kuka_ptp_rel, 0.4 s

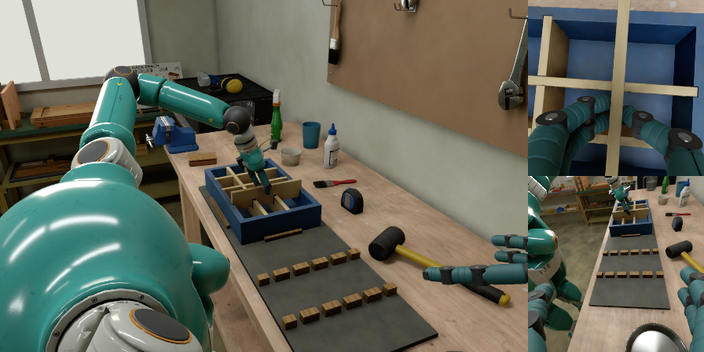R joints 63 60 -8 76 129 -106 40, 461 -241 306, -17 87 -46, 99 13 -11, 126, tips 0 -75 146, 12 74 147, -12 74 147. L joints 121 103 -120 119 -95 58 -49, 435 418 110, 35 6 -94, 2 -100 -6, 5, tips 0 12 144, 12 -10 146, -12 -10 146. Torso joints 478. Base. Camera 45 -535 637, 34 84 -43, 92 -38 -1

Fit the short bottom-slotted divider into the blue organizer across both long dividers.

L: PTP_REL {A1 -0.80, A2 -0.32, A3 -0.22, A4 0.02, A5 -0.68, A6 -0.91, A7 0.49}
L: GRIP(0.0)
